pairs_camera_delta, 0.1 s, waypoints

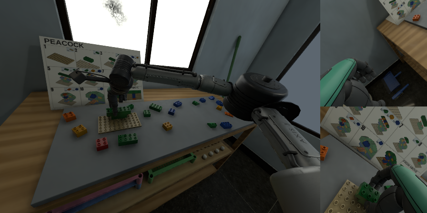R -191 14 447, -18 83 52, -44 -54 72, 26, tips 15 25 124, 24 66 125, 7 66 125, -10 43 56, -22 42 51. L -493 72 -50, -18 84 52, 36 55 -76, 53, tips 15 -13 125, 21 -81 125, 4 -81 126, -12 -82 122, -27 -84 109. Base. Head -28 12. Camera 342, 18 -83 -52

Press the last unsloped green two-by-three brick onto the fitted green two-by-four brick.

R: position x=-1 y=+1 z=+1 rotation rx=+0.3 ry=-0.1 rz=-0.5 grip=-1 thumb thumb_x=+0 thumb_y=-1 thumb_z=+0 index index_x=+0 index_y=+1 index_z=+0 middle middle_x=+0 middle_y=+1 middle_z=+0 ring ring_x=+0 ring_y=+0 ring_z=+0 little little_x=+1 little_y=+0 little_z=+0 | L: position x=+0 y=-1 z=+0 rotation rx=+0.2 ry=+0.1 rz=-0.3 grip=+1 thumb thumb_x=+0 thumb_y=+0 thumb_z=+0 index index_x=+0 index_y=+0 index_z=+1 middle middle_x=+0 middle_y=+0 middle_z=+0 ring ring_x=+0 ring_y=+0 ring_z=+0 little little_x=+0 little_y=+0 little_z=+0 | base forward=+0 left=+0 turn_left=+0.0 | head pan=+0.5 tilt=-0.2
